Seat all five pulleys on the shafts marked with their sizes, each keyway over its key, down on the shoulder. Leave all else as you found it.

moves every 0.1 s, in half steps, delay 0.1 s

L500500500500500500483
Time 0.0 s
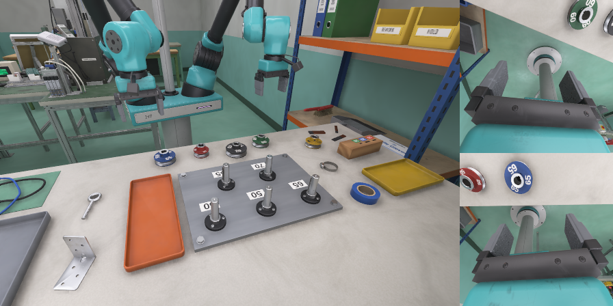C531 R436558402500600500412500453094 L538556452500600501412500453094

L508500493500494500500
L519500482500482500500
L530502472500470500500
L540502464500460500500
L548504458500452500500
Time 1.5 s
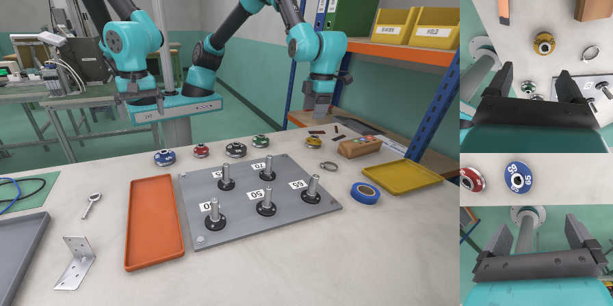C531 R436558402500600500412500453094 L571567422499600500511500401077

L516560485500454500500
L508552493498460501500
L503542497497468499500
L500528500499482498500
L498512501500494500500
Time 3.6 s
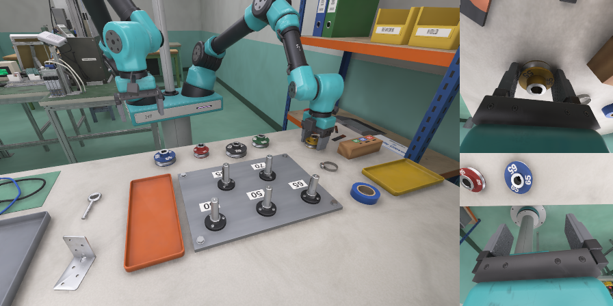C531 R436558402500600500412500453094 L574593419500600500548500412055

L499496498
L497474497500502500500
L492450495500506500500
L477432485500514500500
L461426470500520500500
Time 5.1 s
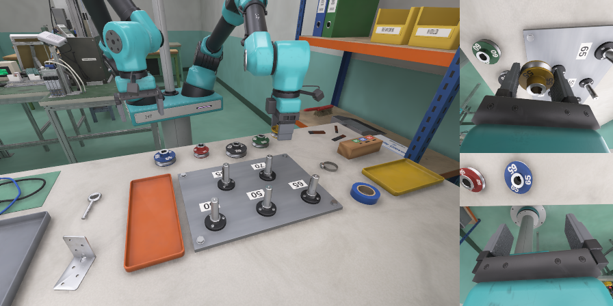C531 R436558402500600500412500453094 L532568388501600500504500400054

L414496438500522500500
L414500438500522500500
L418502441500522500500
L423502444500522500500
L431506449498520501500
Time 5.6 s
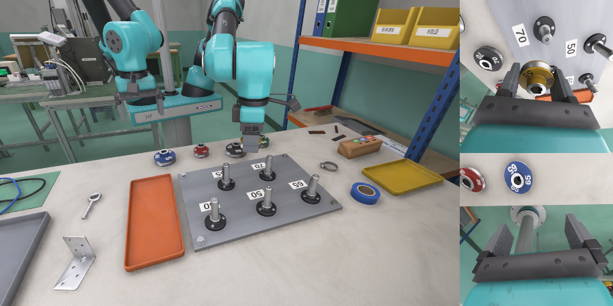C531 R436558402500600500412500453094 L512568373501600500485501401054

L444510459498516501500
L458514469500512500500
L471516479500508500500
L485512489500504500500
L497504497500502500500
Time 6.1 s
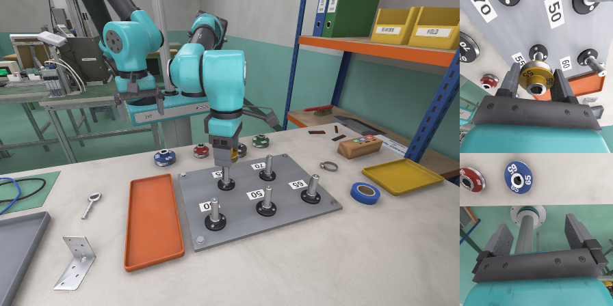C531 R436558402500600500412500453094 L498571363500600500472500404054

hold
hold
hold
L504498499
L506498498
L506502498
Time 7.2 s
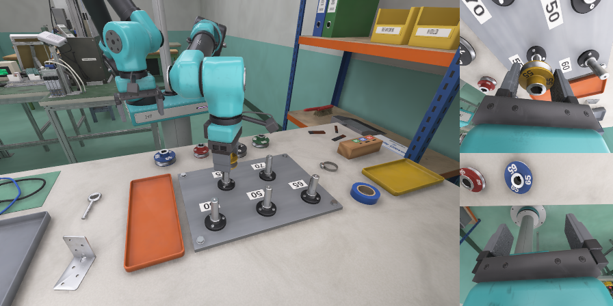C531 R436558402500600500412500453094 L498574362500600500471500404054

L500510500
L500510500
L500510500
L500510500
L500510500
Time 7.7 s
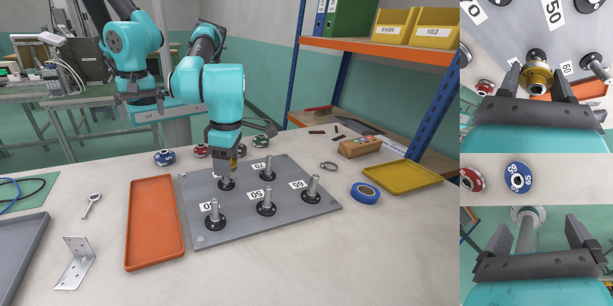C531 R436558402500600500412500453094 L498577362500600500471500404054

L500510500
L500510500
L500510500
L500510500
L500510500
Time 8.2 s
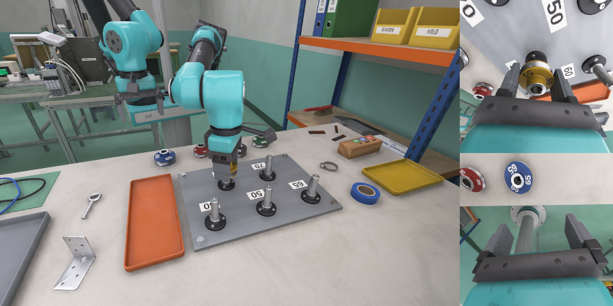C531 R436558402500600500412500453094 L498580362500600500471500404054

L500510500
L500510500
L500510500
L500508500
L500508500
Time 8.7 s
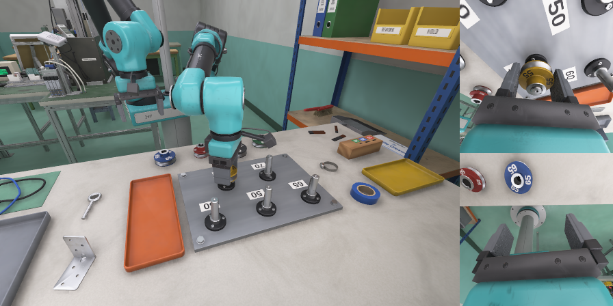C531 R436558402500600500412500453094 L498583362501600500471500404054

L500510500
L500510500
L500510500
L500508500
hold
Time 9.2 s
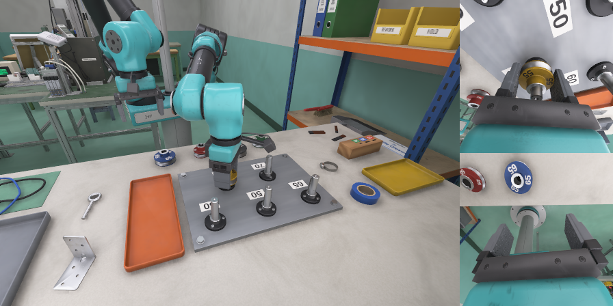C531 R436558402500600500412500453094 L498586362500600500471500404054

hold
R482490503 L500504500501500502514
R459480505
R436480505 L502502499
R418486510 L500494500
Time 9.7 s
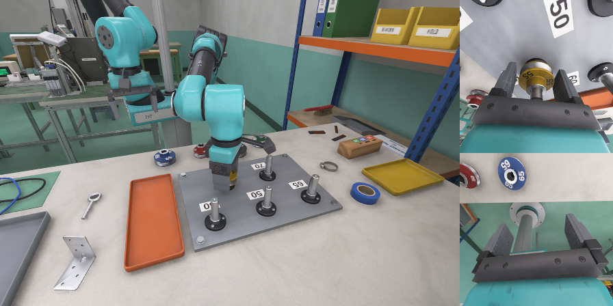C531 R430556403500600500412500453094 L498587362500600500471500404068

R408492511 L497478503499498498500
R402494512 L492460507498494494500
R401496510 L478454515496486491500
R399496511 L459456528497476486500
R402498512 L443466541497470482500
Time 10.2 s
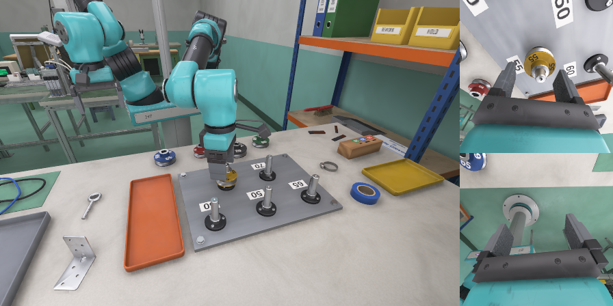C531 R404554406501600500412501453094 L495579364505600499478500402068

R402498512 L429472550498466477518
R410498511 L423482557500464477500
R420498509 L422488560500462477500
R436500507 L424496559502462476500
R448500505 L422498560504462477500
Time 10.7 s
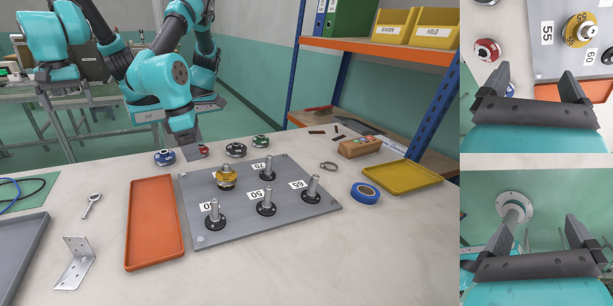C531 R380553409501600500412501453094 L475573379526596503512500401086

R471500502 L425504556507464478500
L427506556507466480500
L438514549506470483500
L448518539507474485500
L465524526506480489500
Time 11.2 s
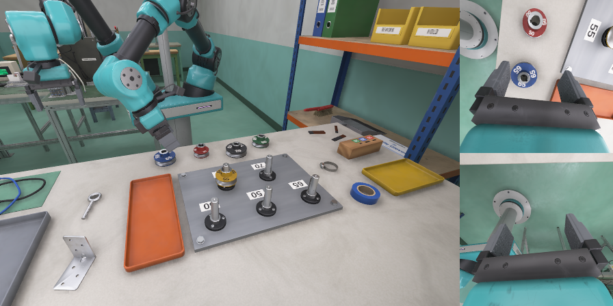C531 R374553409500600500412500453094 L457575393541589518541499409086

L480528516505484492500
L494518507
hold
hold
hold
L500518500
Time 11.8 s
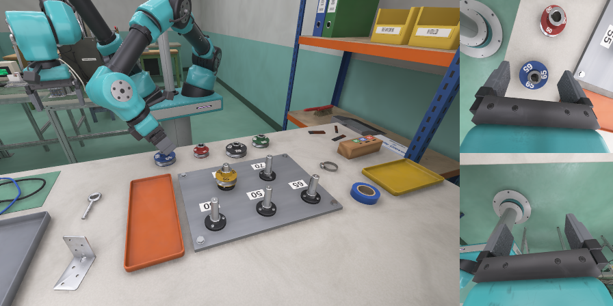C531 R374553409500600500412500453094 L453579396544586525550500413086

L502534499
L502542499
L500540500500500500490
L499534498
L499524498500500500471
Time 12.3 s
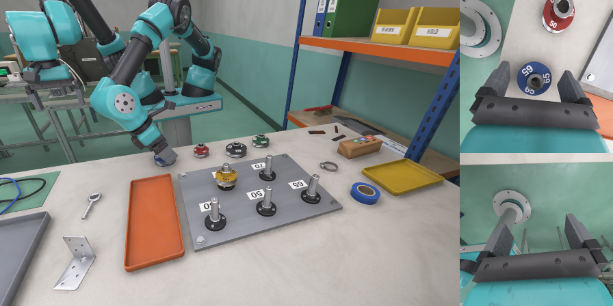C531 R374553409500600500412500453094 L453587396544586525550500413084

L500512500
hold
hold
L500498500
L502478499500504500500
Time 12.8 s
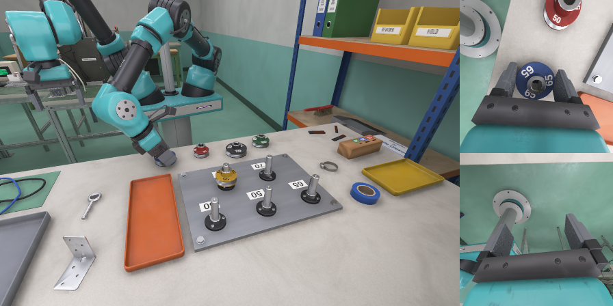C531 R374553409500600500412500453094 L453590396544586525550500413064

L507456495500510500500
L521438488500522500500
L539432479500534500500
L563436468500542500500
L579448459500546500500
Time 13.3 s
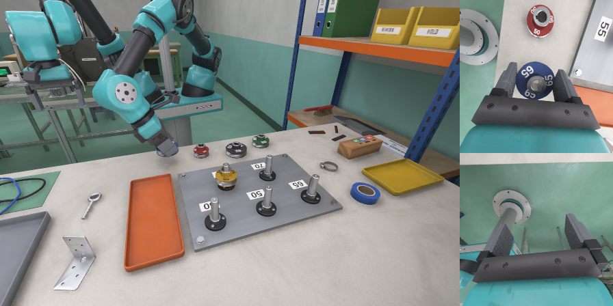C531 R374553409500600500412500453094 L458579393547587517535500406064

L592460454500548500500
L594470454499548498500
L597476450499550498500
L595480451500550500500
L597484450500550500500
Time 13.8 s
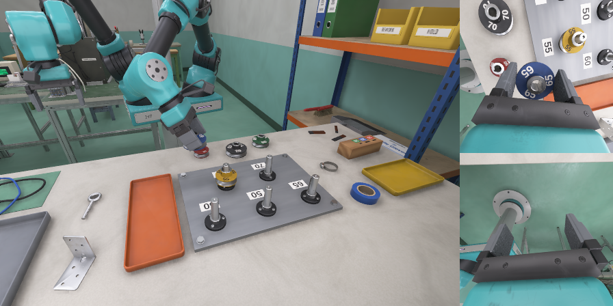C531 R374553409500600500412500453094 L482569381550586496490500400064

L595488451498548501500
L597490450498548501500
L597490450500550500500
L597494450500550500500
L597496450497550499500
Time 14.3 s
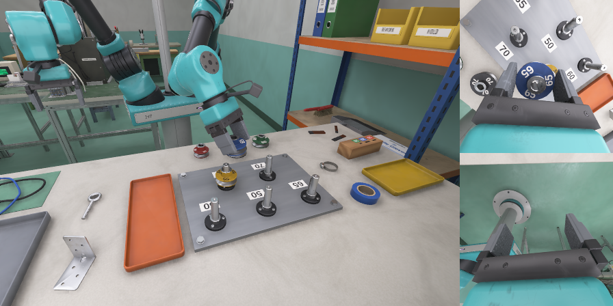C531 R374553409500600500412500453094 L508566368542587474447501415064

L597498450497550499500
L591498452500548500500
L584498457500544500500
L578502462500538500500
L572502464500536500500
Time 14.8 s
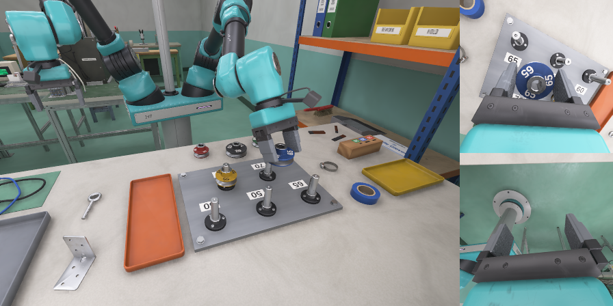C531 R375553409500600500412500453094 L533566356526587458415500448064

L563506468499534498500
L552510474499528498500
L539516479500524500500
L523514487500516500500
hold
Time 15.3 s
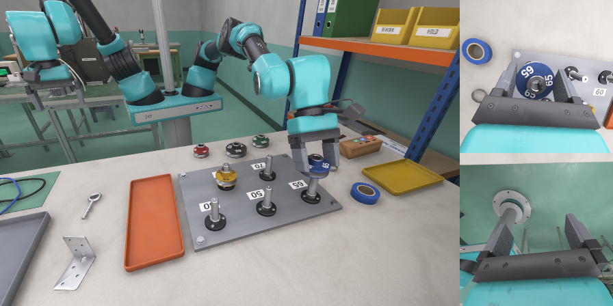C531 R375553409500600500412500453094 L549569348513587452403500474064

hold
hold
L501500502
L501504502501500502500
L503508501
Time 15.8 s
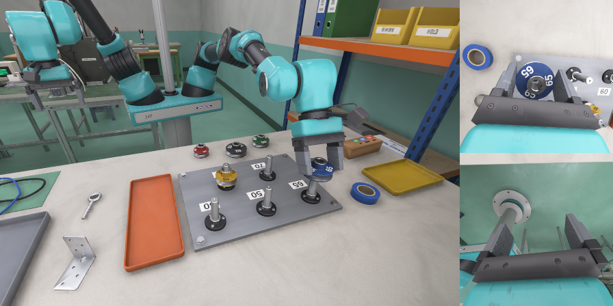C531 R374553409500600500412500453094 L550570347512587452403500477064

L500510500
L500508500
L500508500
L500510500
L502512499
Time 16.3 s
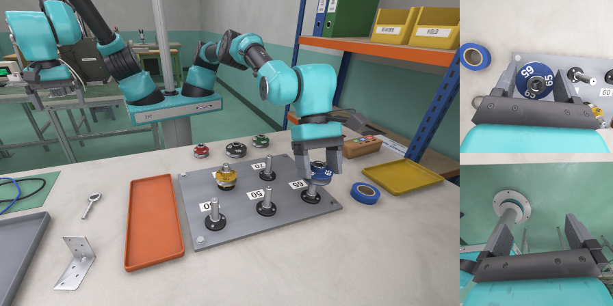C531 R374553409500600500412500453094 L550572347511587452403500477064

L502508499
L502508499
L500510500
L502512499
L502510499
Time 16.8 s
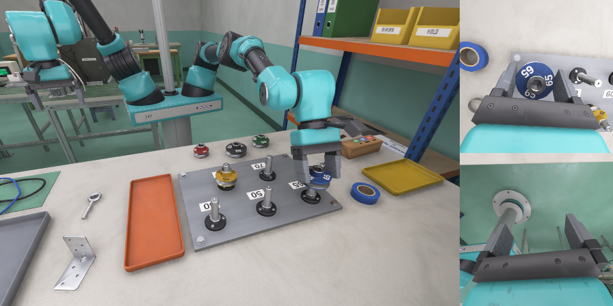C531 R375553409500600500412500453094 L550576347511587452403499477064

L502510499
L502510499
L502512499
L502510499
L502510499
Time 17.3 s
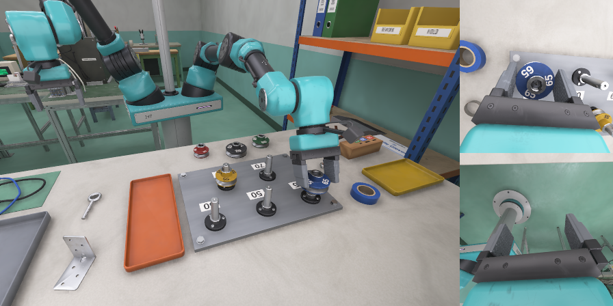C531 R374553409500600500412500453094 L550579347511587452403499477064

L502510499
L502512499
L502512499
L502510499
L502508499
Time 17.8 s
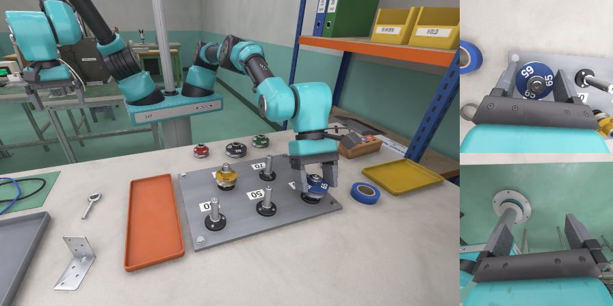C531 R374553409500600500412500453094 L550582347511587452403500477064

L502510499
L502510499
L502508499
hold
hold
R526500496497490499478 L502504499500502500514
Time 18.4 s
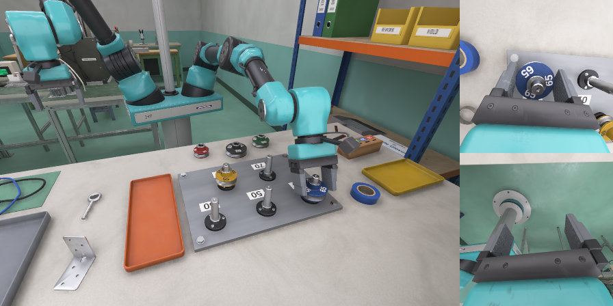C531 R374553409500600500412500453094 L550584347511587452403499477064

R556500496495478498500 L502502499
R580502495494468496500
R594502494491464493500 L498496501
R608502491490460491500 L499474503502498499500
R610502492492456490500 L502446510
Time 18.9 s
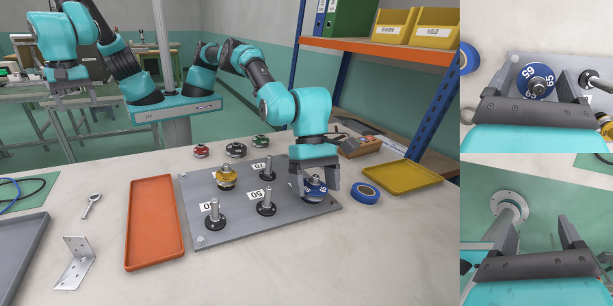C531 R390554408504600495424500436072 L550584347510587452402500478078

R613504493492456490500 L510426526507500502500
R613504493494456489500 L518420547511500502500
R613506493493458488500 L526430567512500504500
R611508494495458487500 L533444586512500504500
R609510495496456489500 L538460595514500503500
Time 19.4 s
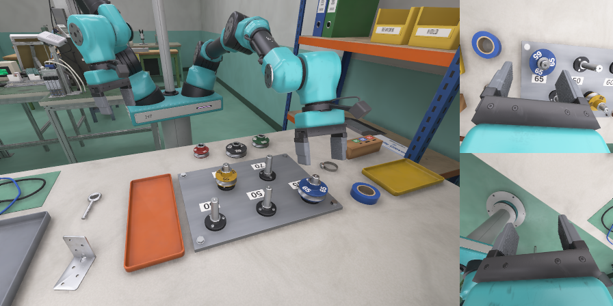C531 R421555406515599492455500411072 L554566357510590458403500477078

R609510493496458489500 L539470596514500503500
R609512495497458486500 L540476600514500503500
R609516495499458485500 L540482600514500503500
R609522495499456487500 L542486604514500503500
R606526496500458489500 L542488604512500504500
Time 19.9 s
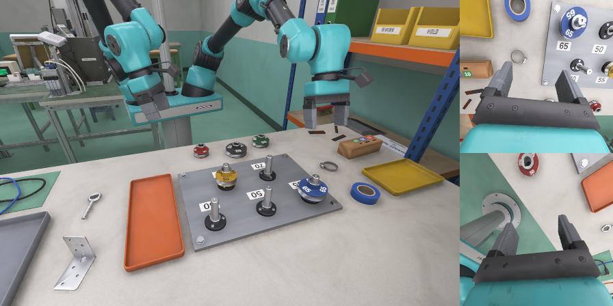C531 R451558405529596498494500400072 L564558384508595469403500477078

R600536498502458489500 L542490606512500504500
R587546499504460488500 L542494604514500503500
R566556498502464489500 L542494604514500503500
R542560499503470490500 L544494603514500503500
R520552501502478493500 L541496602514500503500
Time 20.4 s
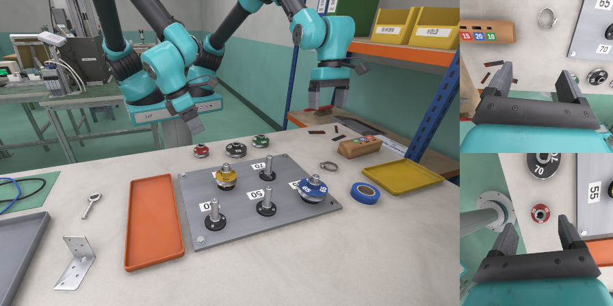C531 R476569404536592513532500405072 L575555412505598480403500477078

R509542501502482495500 L541498602514500503500
R502524499501490497500 L542496604514500503500
L540498600514500503500
L538498595511500502500
L534500583511500502500
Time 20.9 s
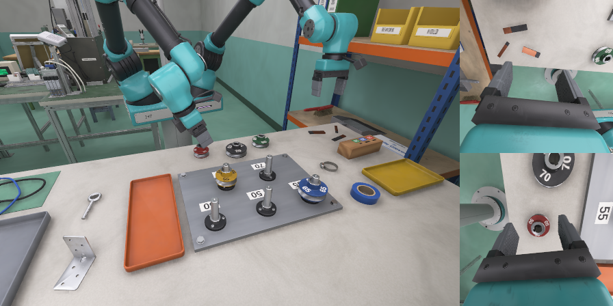C531 R479578404538591519545500411072 L586554441502600492403500477078

L529500570510500503500
L523502555507500502500
L511500530
L504500509
hold
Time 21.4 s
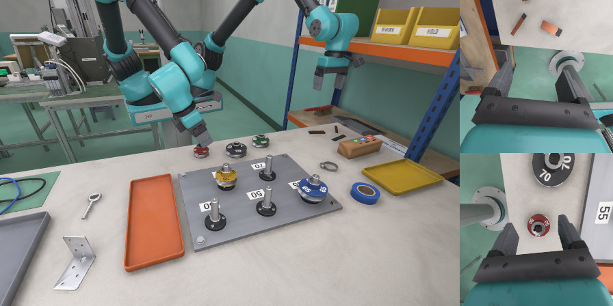C531 R479578404538591519545500411072 L592554457500600499403500477078

hold
R501518502
R501534502
R500542500
R502538499500500500490
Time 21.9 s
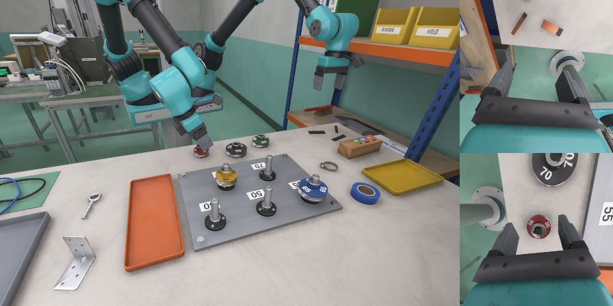C531 R479583405538591519545500411072 L593554458500600499403500477078

R502534499
R500524500500500500473
R498512501
hold
hold
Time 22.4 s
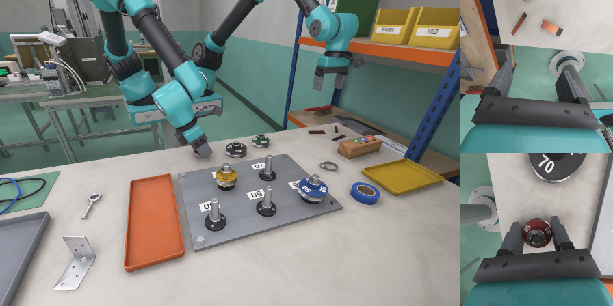C531 R479589404538591519545500411050 L593554458500600499403500477078

R500498500
R502482499500504500500
R503460497500510500500
R508444488500520500500
R514436475500530500500
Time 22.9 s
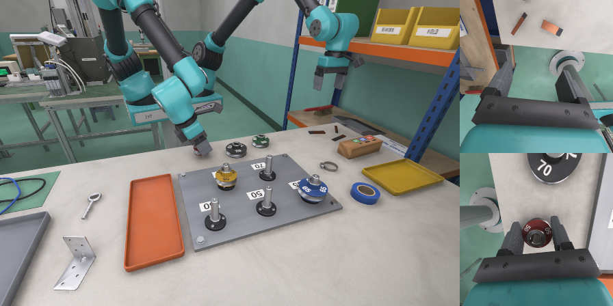C531 R479585404538591518541500409049 L593554458500600499403500477078

R528434455500542500500
R540440438500548500500
R551452425499550498500
R554462417497552499500
R557474414498552501500
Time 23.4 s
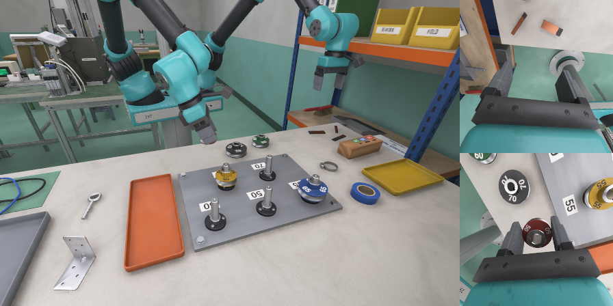C531 R488569391542591502504501400049 L593554458500600499403500477078

R558480411500552500500
R556488412499552498500
R556492412497552499500
R558494410497552499500
R556496412497552499500
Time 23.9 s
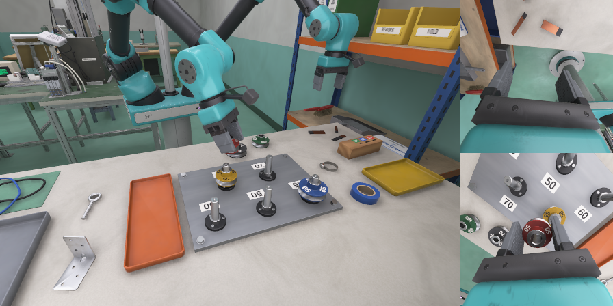C531 R503564367538591482456501410049 L593554458500600499403500477078

R553500415498550501500
R551504421498546501500
R543508432498540501500
R537510441500534500500
R528512455497528499500
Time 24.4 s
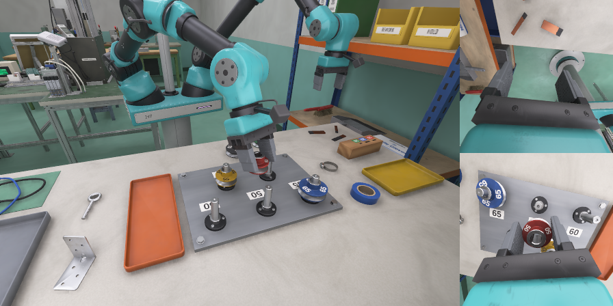C531 R517564345526591467422500438049 L593554458500600499403500477078

R519520467497524499500
R512516481498516501500
R505512492
R501500497
hold
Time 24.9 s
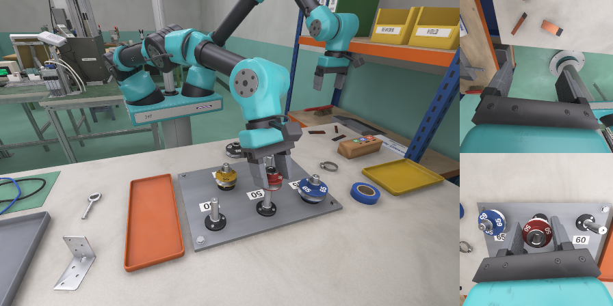C531 R522568338520591463412500453049 L593554458500600499403500477078

hold
R498502501502500499500
R497506499
R497508499
R500510500
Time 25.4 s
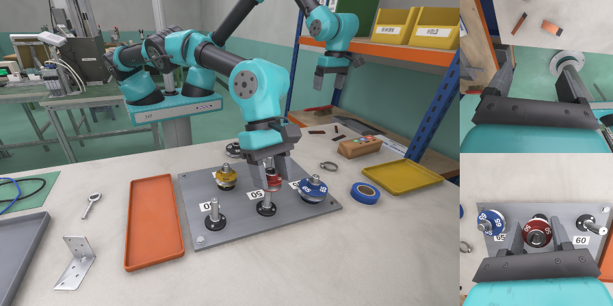C531 R521569338520591463412500453049 L593554458500600499403500477078

R500510500
R500510500
R500510500
R500510500
R500510500
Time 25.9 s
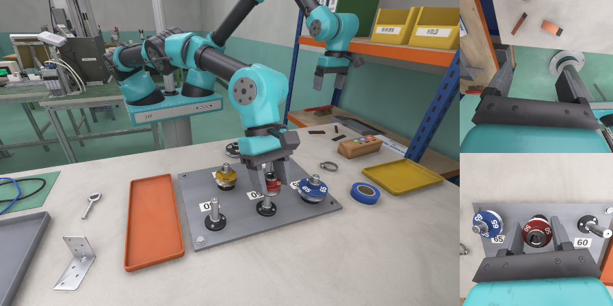C531 R521572337520591463412500453049 L593554458500600499403500477078

R500510500
R500512500
R500512500
R500510500
R500510500
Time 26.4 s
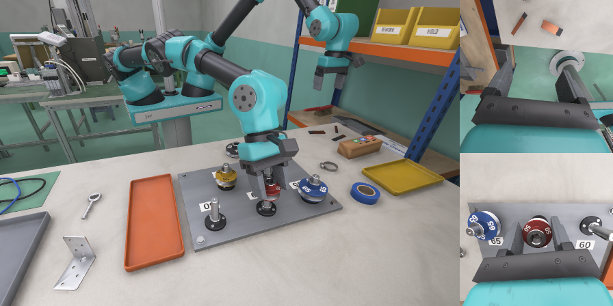C531 R521575337520591463412500453049 L593554458500600499403500477078

R500510500
R500512500
R500510500
R500510500
R500510500
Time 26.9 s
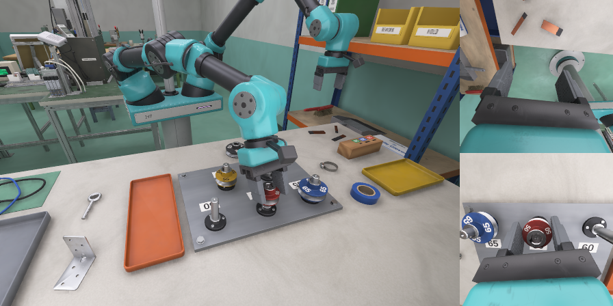C531 R521578337520591463412500453049 L593554458500600499403500477078

R500510500
R500510500
R500510500
R500510500
R500510500
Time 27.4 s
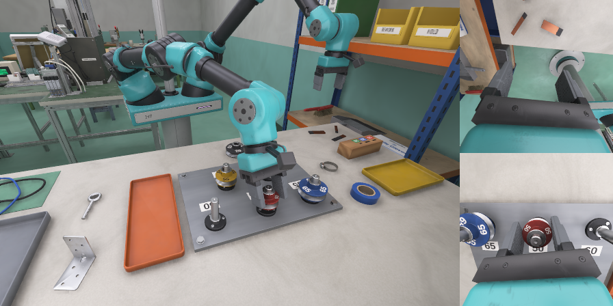C531 R521581337520591463412500453049 L593554458500600499403500477078

R500510500
R500508500
hold
hold
R500506500500500500514
R500504500
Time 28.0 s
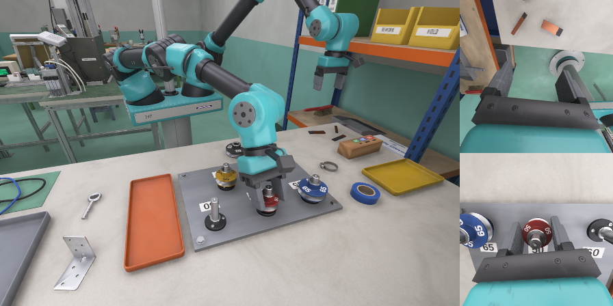C531 R521582337520591463412500453049 L593554458500600499403500477078

R500498500
R501492502
R500476504500496500500
R499460509501492502500
R496450523503480503500
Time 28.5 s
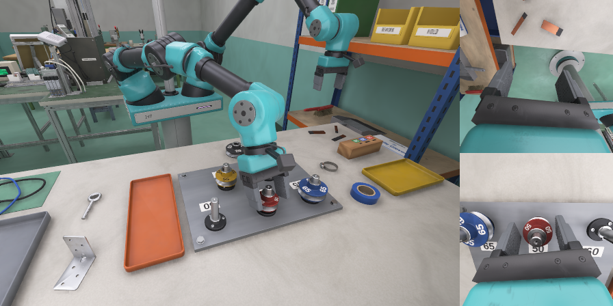C531 R521581338521591463412500452063 L593554458500600499403500477078

R493456543506468504500
R487458567506456504500
R484468587507448506529
R479478598507446508500
R478486605507444508500
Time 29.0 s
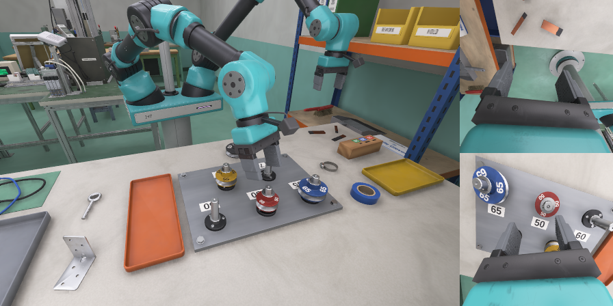C531 R519569352527593475433500426064 L593554458500600499403500477078

R480492604507442508500
R478496605506442511500
R477502603504444511500
R477506603504444511500
R478512605502442512500
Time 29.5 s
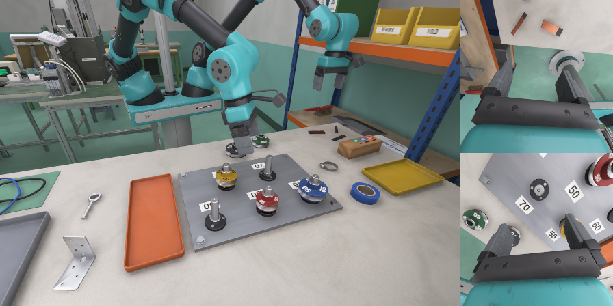C531 R513567380528596494480499402092 L593554458500600499403500477078

R479518596502444510500
R482528582501450508500
R486538563499458509500
R492542540498466507500
R494538519500474504500
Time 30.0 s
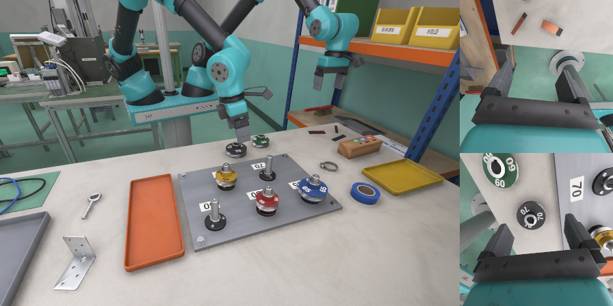C531 R507574404519598505528499404092 L593554458500600499403500477078

R498524507
R501508502501496502500
hold
hold
R499518498
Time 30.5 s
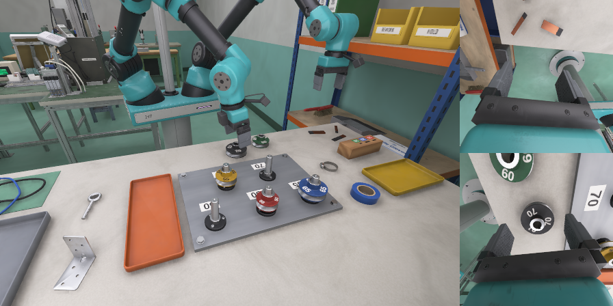C531 R507579406516598507540500408092 L593554458500600499403500477078

R499536498
R498544501
R500540500499500498490
R500534500
R500524500500500500472
